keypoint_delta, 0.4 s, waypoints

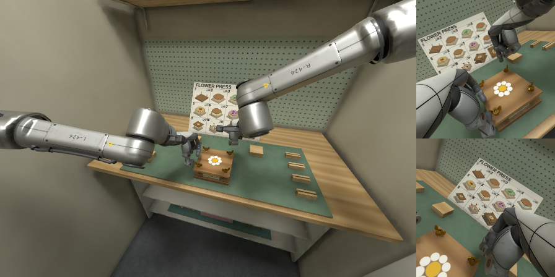R 95 339 470, -9 97 21, 8 -20 98, 0, tips 23 48 87, 19 51 134, 7 47 80, -11 43 72. L -48 359 394, 25 97 -5, -39 5 -92, 11, tips 17 -31 122, 18 -70 123, 7 -46 77, -11 -43 68. Base. Head 1 34. Camera 455, 0 56 83, 100 0 0

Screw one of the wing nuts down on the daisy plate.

R500500500499501499499501499t500500501i500502501m500500501r500500500 L521477537509490465535486459t500500501i500500499m500499503r500500502 B500500500
